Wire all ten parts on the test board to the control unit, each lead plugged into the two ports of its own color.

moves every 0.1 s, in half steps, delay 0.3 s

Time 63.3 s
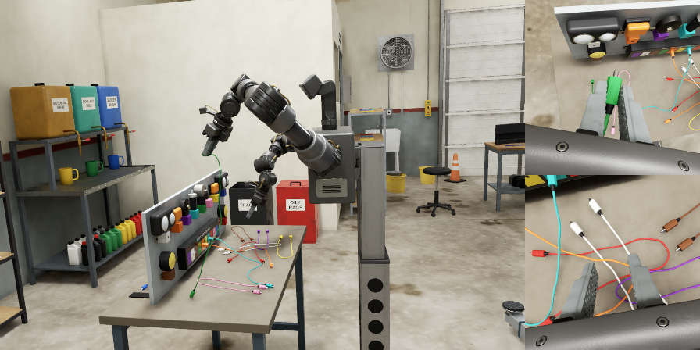C510 R473653817451587507515500599033e521568869 L445551676451582530551499586014e502508599

L497632558502490499500e420520567
L498624568502490499500e414520588
L499614578500490500500e412522612
L498610587500492500500e413530630
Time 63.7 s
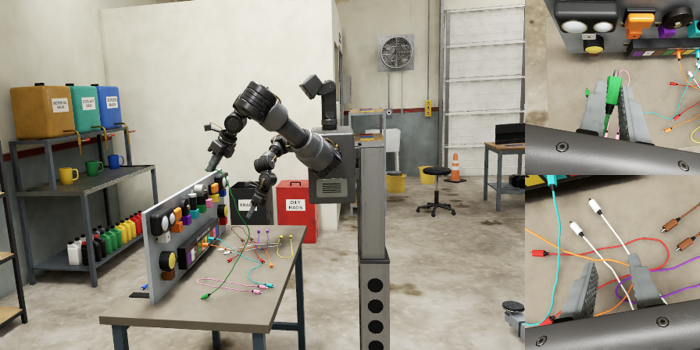C510 R473653817451587507515500599033e521568869 L445573685449582525544500590014e494507607

L495608592500490500500
L493606592501490502500
L495604592501490502500
L495604592501492502500
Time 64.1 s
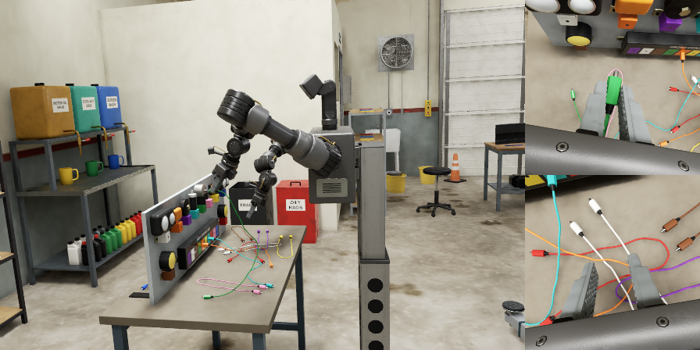C510 R473653817451587507515500599033e521568869 L445596700447582522538500593014e477511628

L495602592501492502500e467572634
L495604592501492502500e474590624
L495602592501492502500e482602615
L493604590501492502500e491602605
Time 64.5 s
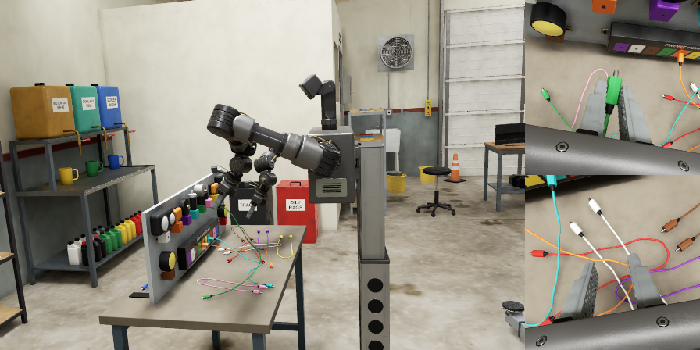C510 R473653817451587507515500599033e521568869 L444617719445582518532500595014e465523657

L493604590501492502500
L493604592501494502500
L494604594501494502500
L489604592501494502500e524626568
